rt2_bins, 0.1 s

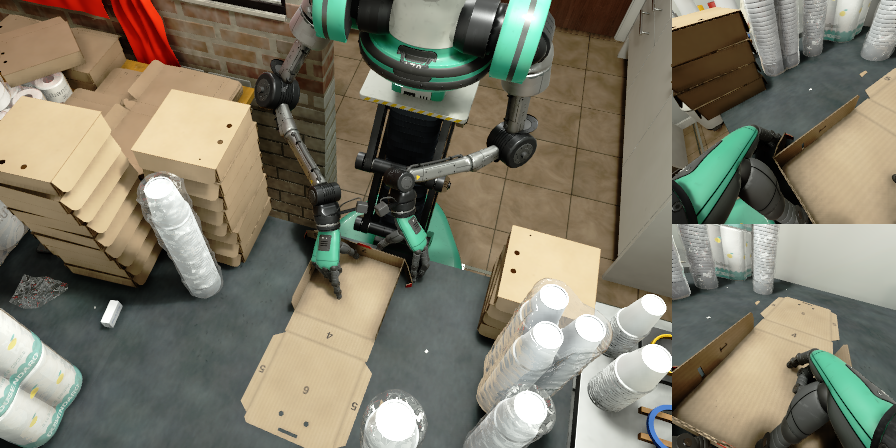R 462 -31 11, 1 43 -90, 100 -1 1, 76, tips 18 -16 121, 15 106 123, 7 44 74, -10 40 66, -22 39 59. L 395 78 32, 35 -27 -90, -29 -94 17, 96, tips 15 7 123, 21 -106 124, 4 -106 125, -13 -107 121, -29 -104 102. Base. Camera 1053 185 1192, -51 -21 -83, -35 94 -2

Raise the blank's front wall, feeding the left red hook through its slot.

0 128 128 128 128 128 128 93 128 128 128 128 128 128 128 128 128 128 128 128 128 128 128 128 128 128 128 128 128 0 128 128 128 128 128 128 128 128 128 128 128 128 128 128 128 128 128 128
